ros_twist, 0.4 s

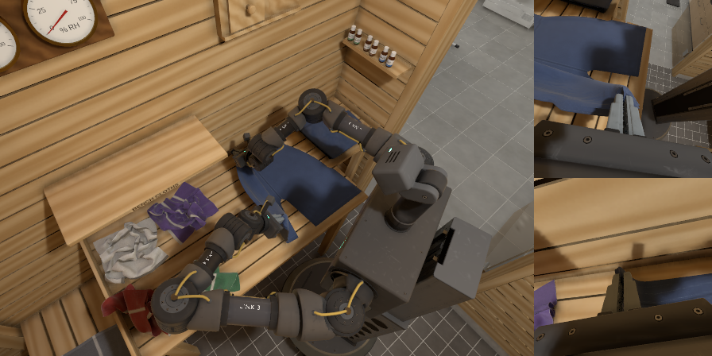R 699 -145 122, 76 -20 -61, -26 -97 0, 5. L 360 46 196, -20 -66 -72, -96 28 0, 4. Base. Camera 161 459 1189, 28 -45 -85, -83 -56 2

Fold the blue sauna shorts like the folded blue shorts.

right_twist: {linear: {x: -0.022, y: -0.059, z: 0.020}, angular: {x: 0.00, y: 0.00, z: 0.00}}
right_gripper: {position: 0.000}
left_twist: {linear: {x: -0.040, y: -0.120, z: 0.034}, angular: {x: 0.01, y: 0.00, z: 0.05}}
left_gripper: {position: 0.000}
cmd_vel: {linear: {x: 0.000, y: 0.000}, angular: {z: 0.000}}
